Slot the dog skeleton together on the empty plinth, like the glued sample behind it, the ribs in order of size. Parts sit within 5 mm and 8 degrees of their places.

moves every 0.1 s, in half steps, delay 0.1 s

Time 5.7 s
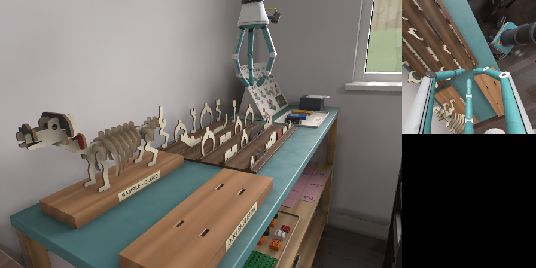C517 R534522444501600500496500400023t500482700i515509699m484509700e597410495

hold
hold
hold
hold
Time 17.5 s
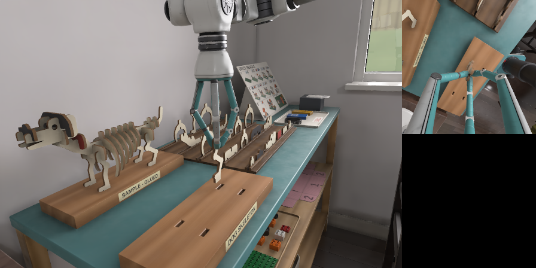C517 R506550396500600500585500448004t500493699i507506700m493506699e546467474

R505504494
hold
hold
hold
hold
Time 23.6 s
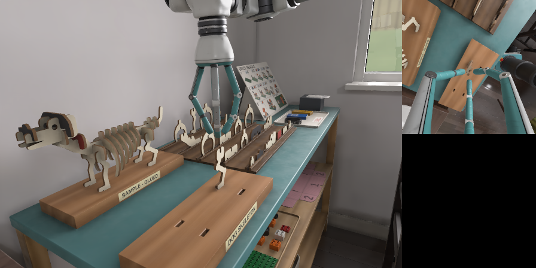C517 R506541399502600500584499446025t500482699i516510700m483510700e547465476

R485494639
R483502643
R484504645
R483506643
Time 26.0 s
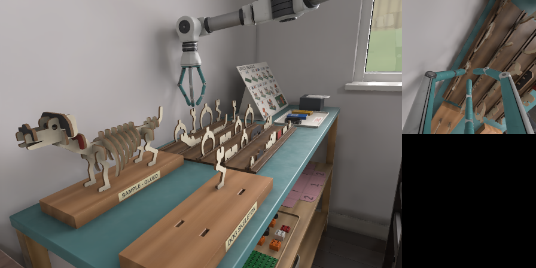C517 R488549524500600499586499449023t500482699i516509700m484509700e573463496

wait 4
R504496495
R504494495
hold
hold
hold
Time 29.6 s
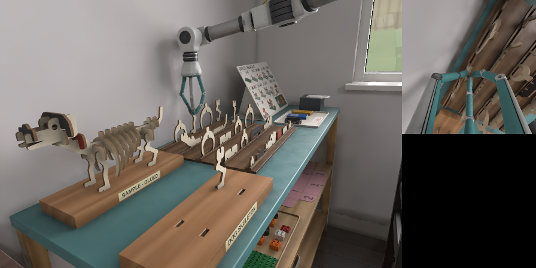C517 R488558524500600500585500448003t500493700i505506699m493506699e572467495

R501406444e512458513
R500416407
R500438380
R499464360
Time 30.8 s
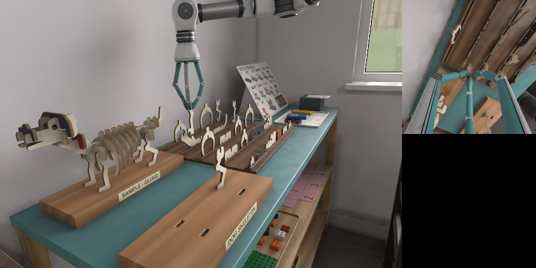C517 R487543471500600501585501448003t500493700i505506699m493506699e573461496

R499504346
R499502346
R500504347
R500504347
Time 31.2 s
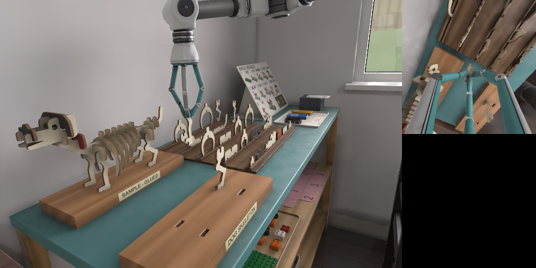C517 R487544447500600500585500448003t500493700i505506699m493506699e564461491

R500504347
R499504346
R499504346
R499504346e428506424
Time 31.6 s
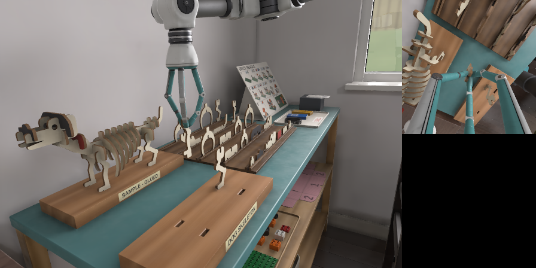C517 R487545423500600500585500448003t500493700i505506699m493506699e553463481

R500504347e431510419
R500504347e432506413
R500504347
R498506348
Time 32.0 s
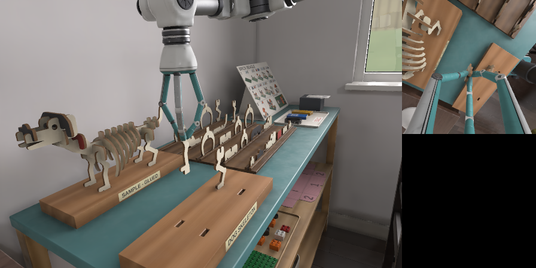C517 R486546399500600500585500448003t500493700i505506699m493506699e541465468

R498506348
R500510354
R500514364
R500520394
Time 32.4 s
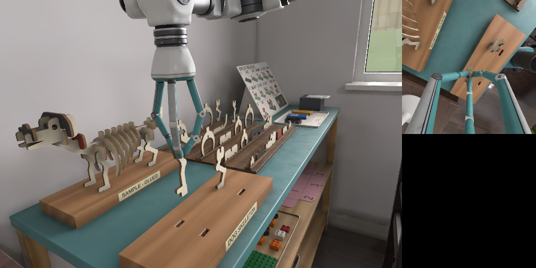C517 R486547375500600500585500448003t500493700i505506699m493506699e531467451

R502524426498500501500
R501520459
hold
hold
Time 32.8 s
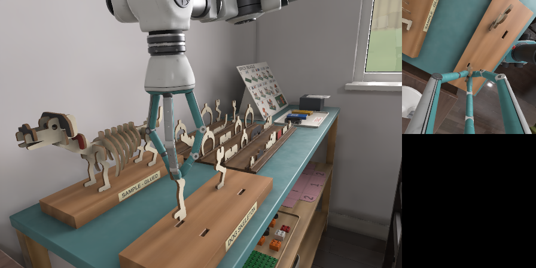C517 R486551361500600500585500448003t500493700i505506699m493506699e528469440

R502500496
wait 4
R502498499
hold
hold
R503498500502498503500
R502498503505496506500
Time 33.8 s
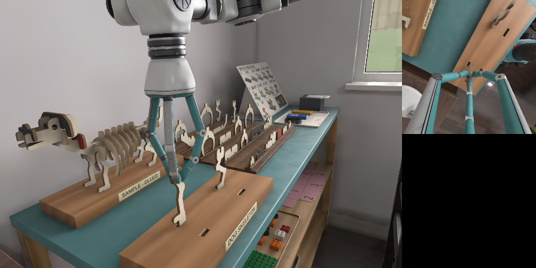C517 R486552361500600500585500448003t500493700i505506699m493506699e528470439

hold
R503498500504498505500
R503500500
R502504499
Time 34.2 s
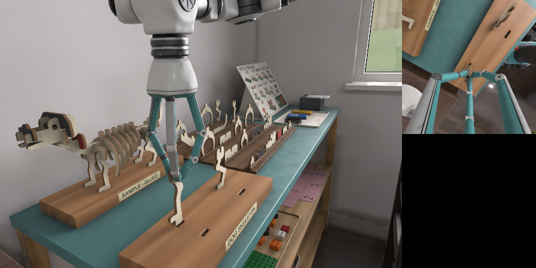C517 R486552361497600501586503449001t500492700i504505698m495505698e527469439

R503506498
R503508498
R503510498
R502510499
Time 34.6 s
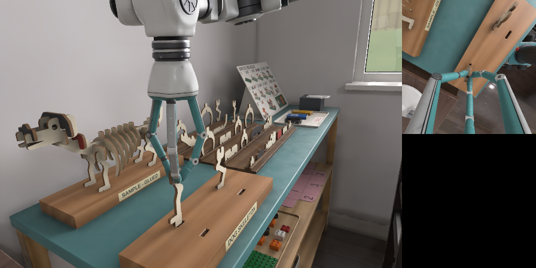C517 R486553361496600502586504449001t500492700i504505698m495505698e528469439

R502508499
Rt500506497i505499502m496499502
Rt500509496i509498504m493499504
Rt500513494i512497505m490498505
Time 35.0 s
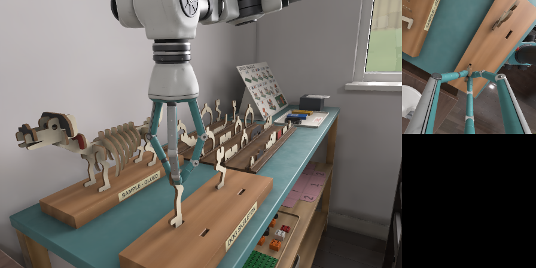C517 R486553362496600502586504449002t500492700i504505698m495505698e528470439

Rt500516493i510494503m492495502
Rt500517493i504490500m496490499
Rt500511497i495493497m504489496
Rt500496504i492501497m508498496
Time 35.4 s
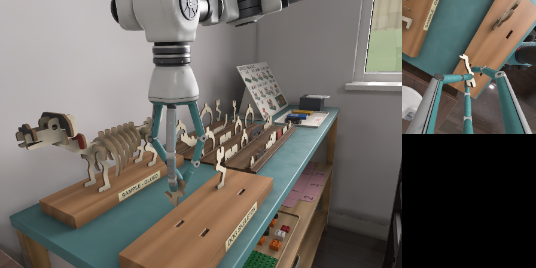C517 R486554362497600502586504449014t500508693i517501703m484502702e528470439

R503494498t500488506i493505498m506504499
R503490498t500488504m503506500
R500486497m502505501
Rt500493502
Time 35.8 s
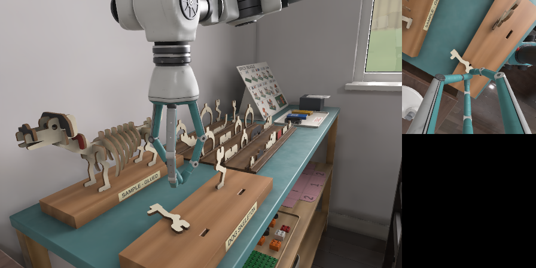C517 R486554362496600502586504449003t500503696i510502700m490500700e528470439

hold
R503496498m502502499
hold
hold
hold
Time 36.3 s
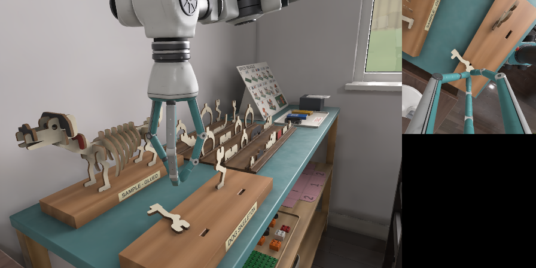C517 R486553361496600502586504449002t500497698i509504700m491504700e528469439

R495486504500504500500
R486478511499510498500
R467498525499522498500
R449530539498536497500
R438562547496544495500
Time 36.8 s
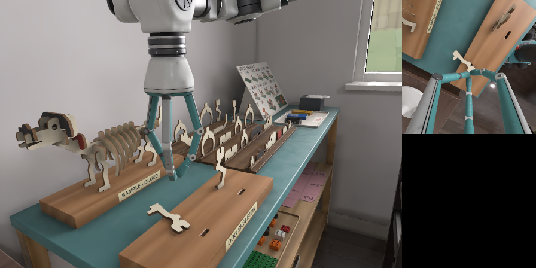C517 R484551363497600501584503445002t500497698i509504700m491504700e528469440

R435574549496546495500
R447574540498536497500
R465562527498524501500
R482542513
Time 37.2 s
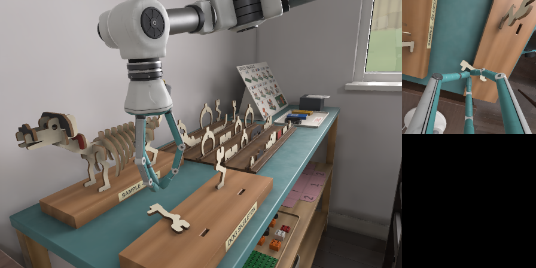C517 R474562370500600500569500428002t500497698i509504700m491504700e528474439

hold
hold
R502502499500500500500
hold
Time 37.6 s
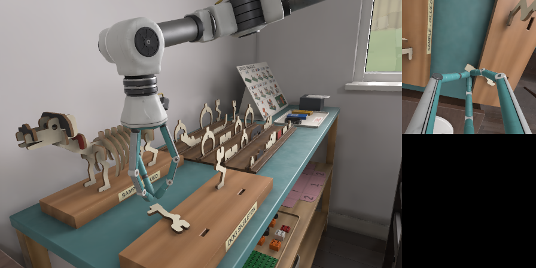C517 R471567372500600500565500424002t500497698i509504700m491504700e529477439

hold
Rt500499501
Rt500486504i510507503m490506503
Rt500459508i534521507m466520507
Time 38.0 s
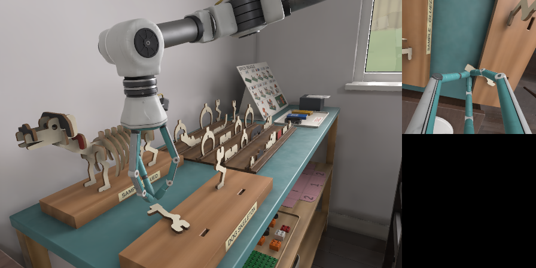C517 R471567372500600500565500424003t500495699i509504700m491505700e529477439

Rt500434505i558534504m441534504
R502496499t500433497i560535495m440535496
Rt500452493i539523492m461523492
Ri518510494
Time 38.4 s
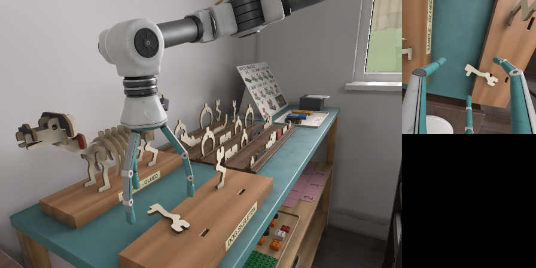C517 R471567372500600500565500424155t500418703i573543703m426542703e529477439

Rm495503498
hold
Rt500502500i498499500m503498500
Rt500508500i492496500m508495500
Rt500511500i489494500m510494500
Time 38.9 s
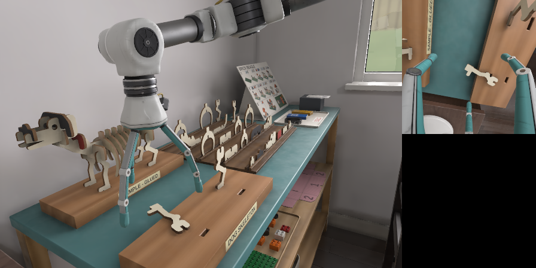C517 R471567372500600500565500424175t500406700i582547700m419546700e529477439

Rt500511500i490494500m510494500
Rt500511500i490494500m510494500
Rt500510500i490494500m510494500
Rt500510500i490494500m510494500
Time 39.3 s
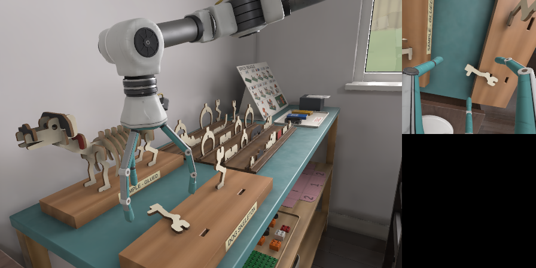C517 R471567372500600500565500424142t500422700i567539700m433538700e529477439

Rt500510500i490494500m510494500
Rt500510500i490494500m510494500
Rt500510499i490494500m510494500
Rt500510499i490494500m510494500
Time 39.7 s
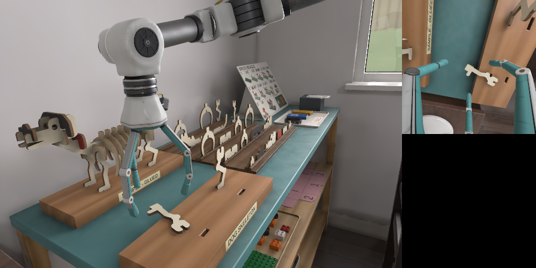C517 R471567372500600500565500424113t500435700i554531700m447530700e529477439

Rt500511500i490494500m510494500
Rt500513500i490494500m511494500
Rt500512500i490494495m511494494
Rt500512493i490494485m511494483
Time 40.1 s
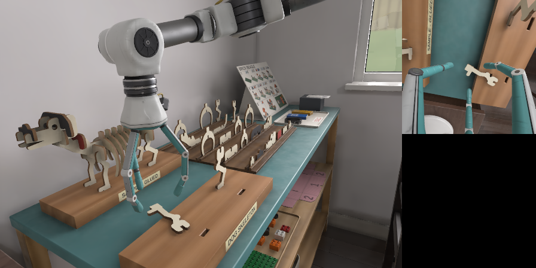C517 R471567372500600500565500424082t500451699i541523699m460523699e529477439

Rt500512481i490494475m510494472
Rt500512473i496498487m503499487
Rt500504487i497499487m502499489
Rt500501497i499500498m501500498
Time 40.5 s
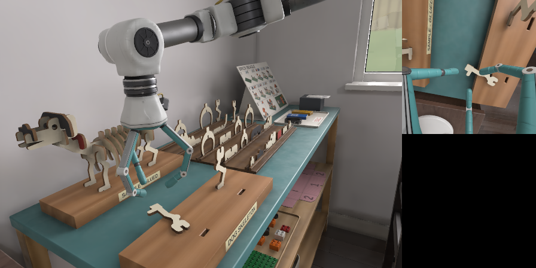C517 R471567372500600500565500424053t500468675i529517678m471517676e529477439

Rt500504502i493496494m507496493
Rt500502494i500500497m500500498
Rt500503498i497498498m503498499
Rt500506497i493496497m506496497
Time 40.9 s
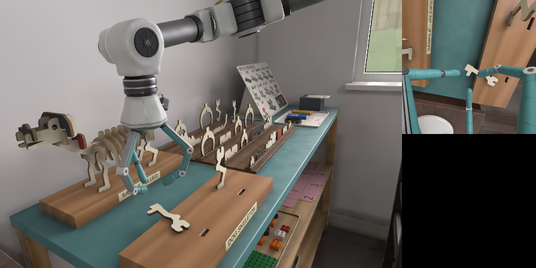C517 R471567372500600500565500424046t500470673i525515671m475514670e529477439

Rt500499498i502501499m498501500
Rm495503501
hold
hold
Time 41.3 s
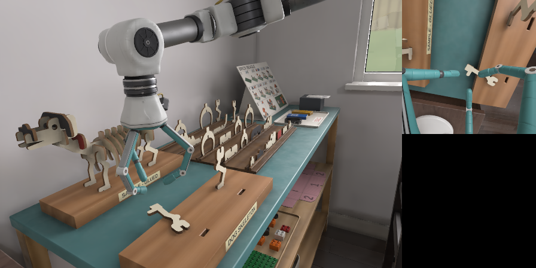C517 R471567372500600500565500424048t500469671i526515670m474515670e529477439

R503516498
R503534498
R503552498
R502552499
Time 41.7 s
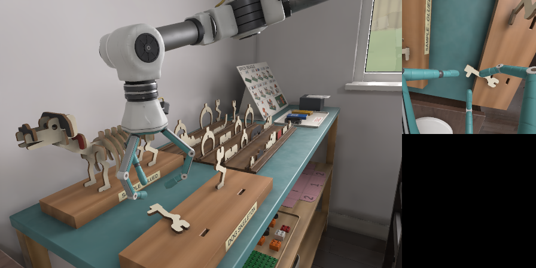C517 R471570372500600499565500424049t500469670i527516670m473516670e529478438

R502538499
R502522499
hold
hold
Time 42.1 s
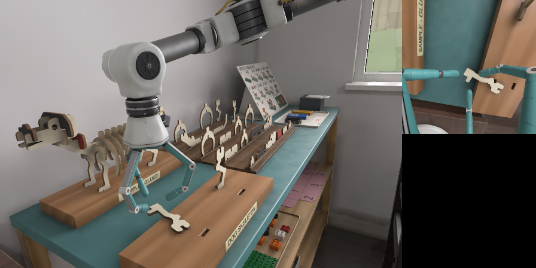C517 R471576372500600500565500424049t500469670i527516670m473516670e530482437

hold
hold
R502508499
R502518499
R502524499
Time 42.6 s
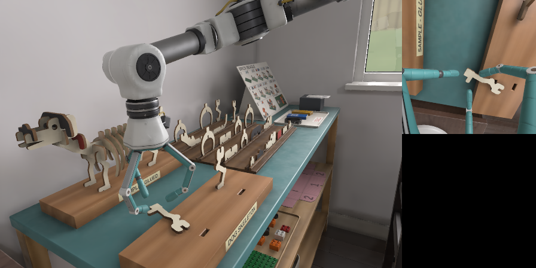C517 R471577372500600500565500424049t500469670i527516670m473516670e530482437

R500522497
R500518497
R503514498
R503510498
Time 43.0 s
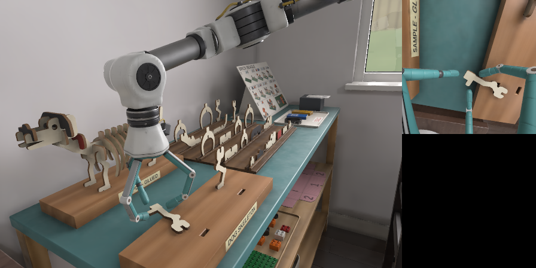C517 R471581372500600500565500424049t500469670i527516670m473516670e530484435

R502506499
R502504499
hold
Ri500500501
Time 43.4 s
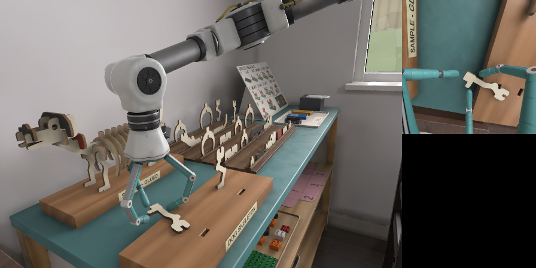C517 R471583372500600500565500424049t500469670i527516669m473516670e530485435

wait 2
Rt500505497i496497498m504498497
hold
Ri497498498
Rt500504500i496498500m504498500
Rt500505500i495498500m504497500
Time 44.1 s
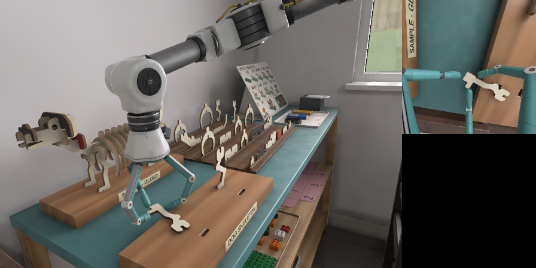C517 R471583372500600500565500424040t500474668i523513668m477514667e530485435

Rt500505500i496498500m504497500
Rt500505500i495497500m504497500
Rt500505500i496497500m505498500
Rt500501499i499499499m501500499
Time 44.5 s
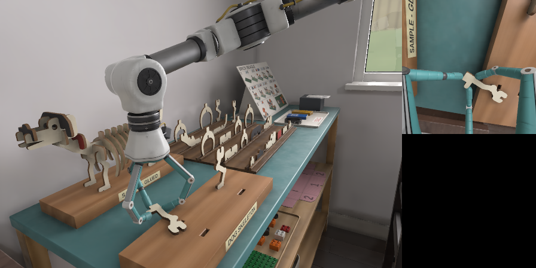C517 R471583372500600500565500424030t500479668i518511668m481511668e530485435

Rt500503497i497498497m503498497
Rt500504497i496497497m504496497
Rt500504498i496497498
Rt500502500i498499500m502498500
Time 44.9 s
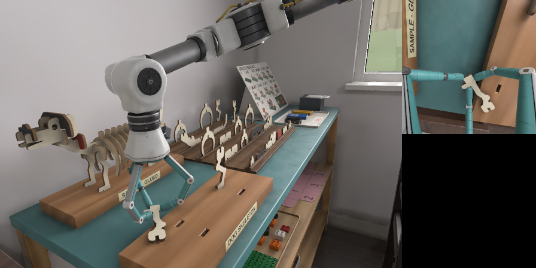C517 R471583372500600500565500424024t500482666i515509666m484509666e530485435

Rm501499500
hold
hold
hold
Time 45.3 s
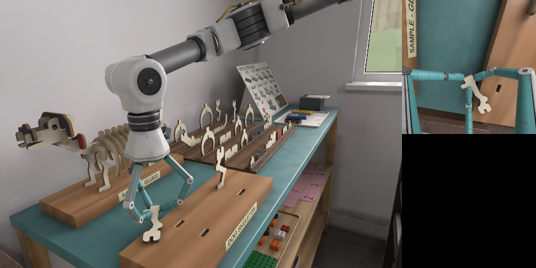C517 R471583372500600500565500424023t500482667i515509667m484509667e530485435

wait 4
R502492499
R502486499
R502480499i498498499
R503476498
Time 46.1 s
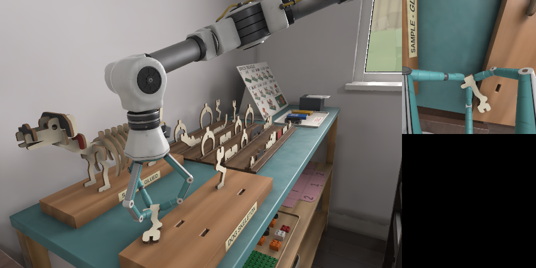C517 R471582372500600500565500424023t500482667i515509667m484509667e530485435

R503474498
R503472498
R502472499
R502474499
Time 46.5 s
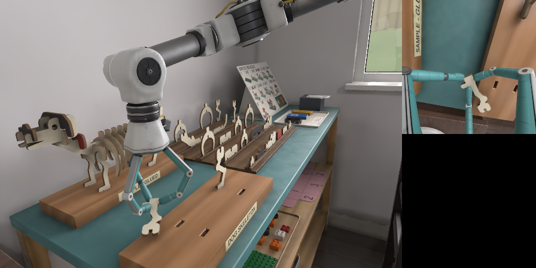C517 R471578372500600500565500424023t500482667i515509666m484509667e530483436

R500480497
hold
hold
R503496498
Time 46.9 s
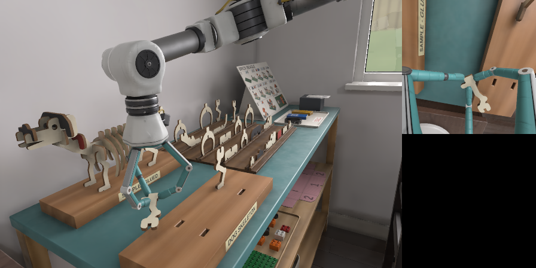C517 R471576372500600499565500424023t500482667i515509666m484509667e530481437

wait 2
R502484499t500501500i499498499m501500500
R502472499t500501500i500499500
R502470499t500499500i500501500m499500500
Ri501501500m499500500
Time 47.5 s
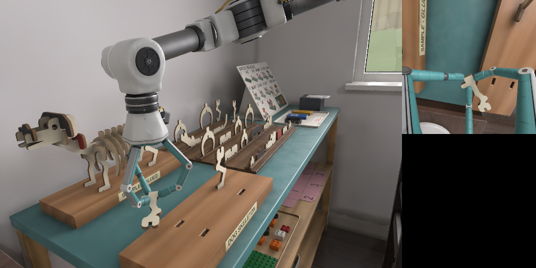C517 R471574372500600500565500424023t500482667i515508666m484509667e530481437

Rt500495500i505503500m496502500
Rt500493500i507504500m495504500
Ri506503500
Ri503502501
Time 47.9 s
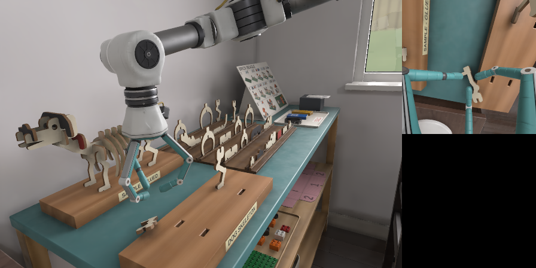C517 R471572372500600500565500424032t500477667i519511667m480511667e529480438

hold
hold
hold
R499478496500498500500
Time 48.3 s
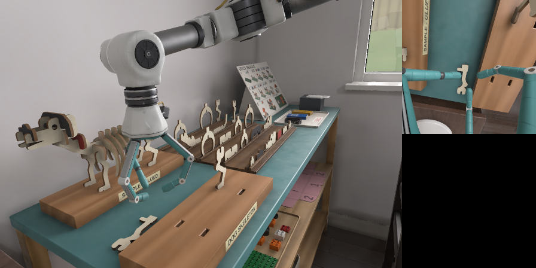C517 R471572372500600500565500424038t500474667i522513667m478513667e529479438

R494462489500492500500
R482462476500480500500
R471480465500468500500
R469506463500466500500
